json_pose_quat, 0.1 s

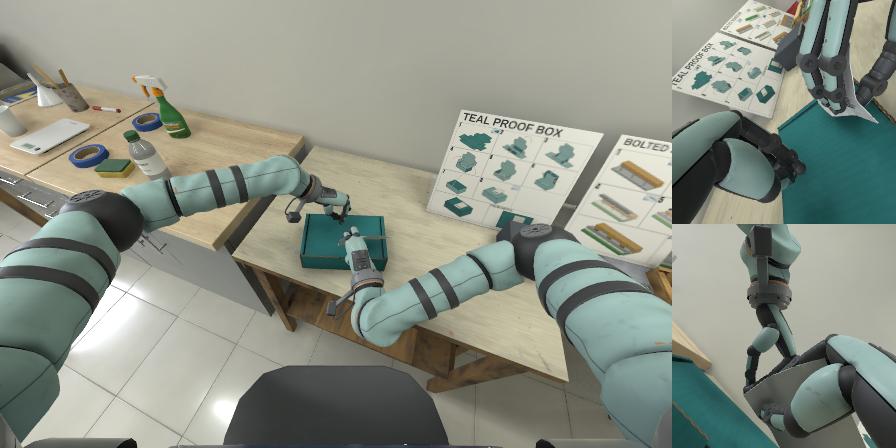R 434 -28 118, 79 13 -60, 59 9 80, 7, tips 13 25 104, 17 44 105, 3 46 105. L 509 -9 102, 3 -14 -99, -22 97 -14, 0, tips 12 -42 100, 21 -40 104, 3 -42 105. Base. Head 0 48. Camera 104 0 592, 62 0 -78, 0 -100 0
{"right": {"position": [0.434, -0.028, 0.118], "rotation": [0.289, 0.581, 0.680, 0.340], "gripper": 0.007, "thumb": [0.013, 0.025, 0.104], "index": [0.017, 0.044, 0.105], "middle": [0.003, 0.046, 0.105]}, "left": {"position": [0.509, -0.009, 0.102], "rotation": [0.008, -0.111, 0.991, -0.069], "gripper": 0.000, "thumb": [0.012, -0.042, 0.100], "index": [0.021, -0.040, 0.104], "middle": [0.003, -0.042, 0.105]}, "base": [0.000, 0.000, 0.000], "head": [0.001, 0.836]}

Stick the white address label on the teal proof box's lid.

{"right": {"rotation": [0.290, 0.581, 0.680, 0.341], "gripper": 0.004, "thumb": [0.013, 0.027, 0.104], "index": [0.017, 0.043, 0.105], "middle": [0.003, 0.044, 0.105]}, "left": {"thumb": [0.008, -0.035, 0.102], "index": [0.022, -0.041, 0.105], "middle": [0.004, -0.041, 0.104]}, "head": [0.004, 0.836]}
